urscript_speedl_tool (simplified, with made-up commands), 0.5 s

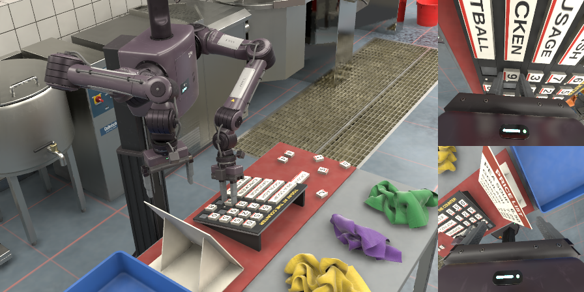R -183 827 1129, 0 100 0, -89 0 -45, 110. L -27 1086 1385, 2 91 -41, 75 -28 -59, 33. Base. Camera 1145, -3 53 85, 100 6 0

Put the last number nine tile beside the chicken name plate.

right: speedl(in_tool([0.000, 0.000, 0.000, 0.00, 0.00, 0.00]), a=5)
right: rq_move(0)
left: speedl(in_tool([0.000, 0.002, 0.004, 0.03, 0.05, 0.00]), a=5)
left: rq_move(199)
set_base([0.000, 0.000, 0.000])
